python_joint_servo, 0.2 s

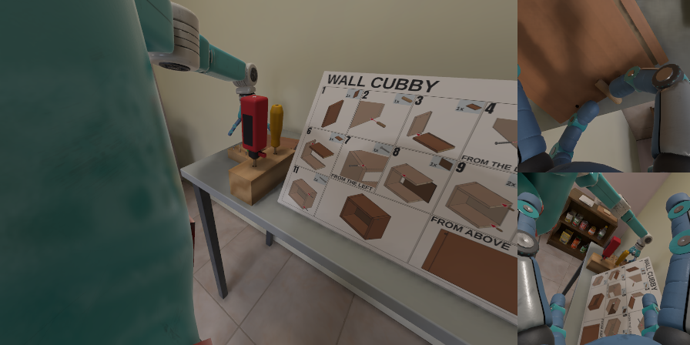R joints 43 36 -12 110 131 -77 61, 342 -94 412, -40 91 -7, 90 37 -24, 126, tips 0 -73 123, 72 0 123, 0 72 123, -72 0 123. L joints 42 65 -46 32 92 -73 10, 445 676 23, 7 -8 -99, -75 -66 0, 18, tips 0 16 111, 96 0 109, 0 -16 111, -96 0 109. Torso joints 501. Base. Head 60 33. Camera 122 77 296, 43 73 -54, 86 -51 0
right.servo_j([0.746, 0.622, -0.206, 1.926, 2.287, -1.340, 1.061])
right.gripper.move(0.126)
right.move_thumb(0.000, -0.073, 0.123)
right.move_index(0.072, 0.000, 0.123)
right.move_middle(0.000, 0.072, 0.123)
right.move_ring(-0.072, 0.000, 0.123)
left.servo_j([0.730, 1.131, -0.808, 0.561, 1.614, -1.266, 0.179])
left.gripper.move(0.018)
left.move_thumb(0.000, 0.016, 0.111)
left.move_index(0.096, 0.000, 0.109)
left.move_middle(0.000, -0.016, 0.111)
left.move_ring(-0.096, 0.000, 0.109)
torso.move(0.501)
base.move(0.000, 0.000, 0.000)
head.move(1.040, 0.569)

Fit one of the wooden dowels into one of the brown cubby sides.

right.servo_j([0.749, 0.622, -0.205, 1.926, 2.288, -1.339, 1.064])
left.servo_j([0.745, 1.172, -0.872, 0.607, 1.670, -1.265, 0.203])
left.move_thumb(0.000, 0.016, 0.110)
left.move_index(0.095, 0.000, 0.109)
torso.move(0.500)
head.move(1.037, 0.570)
